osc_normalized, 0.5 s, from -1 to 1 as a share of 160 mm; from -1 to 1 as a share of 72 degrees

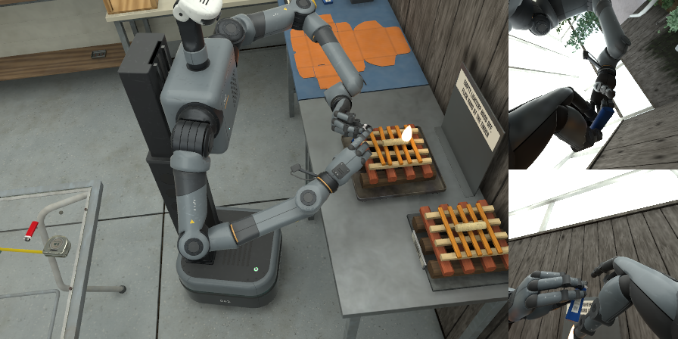R 517 -130 1114, 44 86 -25, 56 -5 83, 61, tips 17 -6 124, 28 99 125, 6 44 75, -13 40 66. L 522 -90 1120, 74 -65 17, 67 67 -31, 6, tips 17 -32 123, 24 -54 125, 6 -55 124, -14 -43 56. Base. Camera 430 -1026 2100, -16 61 -77, 99 14 -9

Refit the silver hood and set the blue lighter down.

[0.042, 0.140, -0.031, 0.005, -0.045, -0.049, -0.27, 0.000, 0.000, 0.000, 0.000, 0.000, 0.000, 0.000, 0.000, 0.000, 0.000, 0.000, 0.000, 0.000, 0.000, 0.000, 0.000, 0.000, 0.000, 1.00, 0.000, 0.000, 0.000, 0.000, 0.000, 0.000, 0.000, 0.000, 0.000, 0.000, 0.000, 0.000, 0.000, 0.000, 0.000]
